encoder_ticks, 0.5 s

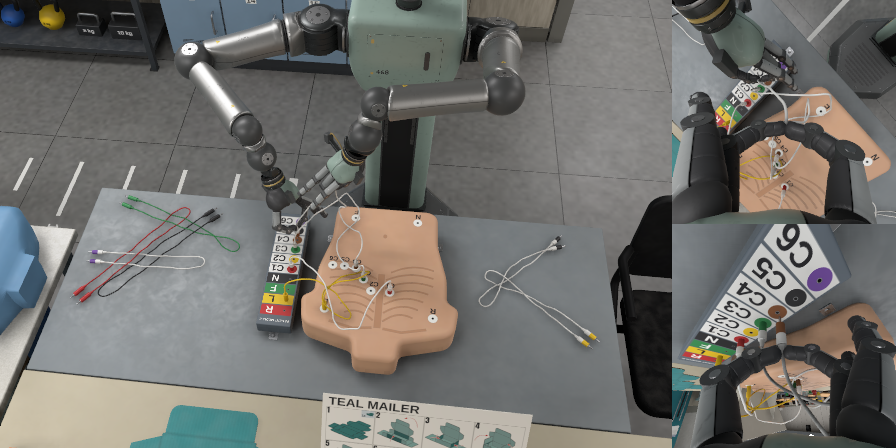R joints 82 71 -90 119 -56 -2 -5, 510 -246 95, 29 39 -87, -78 63 3, 1, tips 0 -12 130, 23 78 145, 0 7 132, -23 78 145. L joints 110 4 -94 86 -69 25 130, 490 -146 251, -6 -33 -94, -66 72 -21, 0, tips 0 9 130, 23 -87 142, 0 -5 132, -23 -78 145. Torso joints 680. Base. Camera 1559 21 1571, -59 -9 -81, -13 99 -2
2984,2860,1026,3404,1411,2024,1991,1,0,-12,130,23,78,145,0,7,132,-23,78,145,3301,2093,982,3024,1265,2336,3529,0,0,9,130,23,-87,142,0,-5,132,-23,-78,145,680,0,0,2048

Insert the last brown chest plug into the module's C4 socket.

2975,2857,1023,3394,1420,2021,1981,0,0,2,121,23,78,145,0,-14,116,-23,78,145,3290,2093,978,3027,1271,2325,3528,0,0,2,126,23,-89,140,0,7,124,-23,-77,145,680,0,0,2048
